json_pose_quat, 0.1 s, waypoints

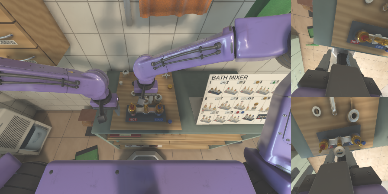R 396 -1 172, 0 0 -100, 1 -100 0, 36. L 335 157 164, -1 0 -100, 2 -100 0, 51. Base. Head 0 57. Camera 120 0 629, 54 0 -84, 0 -100 0
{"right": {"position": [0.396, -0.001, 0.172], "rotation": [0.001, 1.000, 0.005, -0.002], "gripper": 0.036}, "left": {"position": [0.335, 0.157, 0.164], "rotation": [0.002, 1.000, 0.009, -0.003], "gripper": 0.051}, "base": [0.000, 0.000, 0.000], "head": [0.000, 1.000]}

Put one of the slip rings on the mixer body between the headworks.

{"right": {"position": [0.395, -0.002, 0.138], "rotation": [0.001, 1.000, 0.006, -0.002], "gripper": 0.024}, "left": {"position": [0.335, 0.157, 0.163]}, "base": [0.000, 0.000, -0.001]}
